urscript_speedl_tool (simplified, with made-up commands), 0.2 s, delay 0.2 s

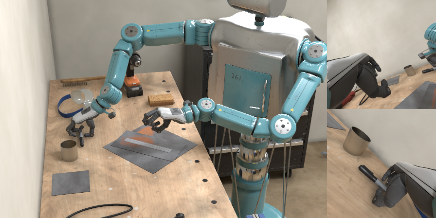R -342 1029 1672, -17 99 -4, -96 -17 -20, 17, tips 17 25 106, 17 69 108, 6 43 74. L -60 895 1517, -74 66 -7, 58 70 42, 17, tips 17 -24 107, 17 -70 108, 6 -43 74. Camera 1908, 0 47 88, 100 0 0

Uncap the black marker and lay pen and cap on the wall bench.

right: speedl(in_tool([0.000, 0.002, -0.006, 0.00, 0.00, 0.00]), a=5)
right: rq_move(231)
right: set_thumb([0.001, 0.006, 0.002])
right: set_index([0.001, -0.011, 0.000])
right: set_middle([0.000, 0.000, 0.000])
left: speedl(in_tool([0.000, 0.000, 0.000, 0.00, 0.00, 0.00]), a=5)
left: rq_move(209)
left: set_thumb([0.000, 0.000, 0.000])
left: set_index([0.000, 0.000, 0.000])
left: set_middle([0.000, 0.000, 0.000])
